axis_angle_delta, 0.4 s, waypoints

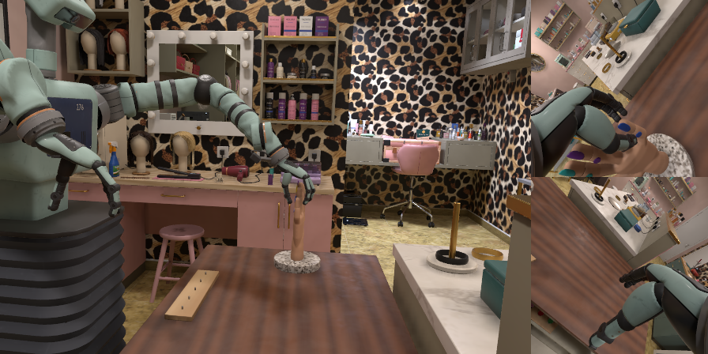R 324 -366 291, 0 0 -100, 100 0 0, 81, tips 13 -10 103, 18 89 104, 3 90 105. L 627 181 203, 7 -1 -100, -98 16 -7, 30, tips 12 -18 104, 20 -61 105, 5 -61 105. Base. Camera 669 -958 443, -11 98 -15, 99 12 3

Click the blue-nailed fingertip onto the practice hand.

right position: 0.0 0.0 0.0
left position: -1.0 0.3 5.1; thumb: 0.0 0.0 0.0; index: 0.0 0.0 0.0; middle: 0.0 0.0 0.0
base: 0.0 0.0 0.0
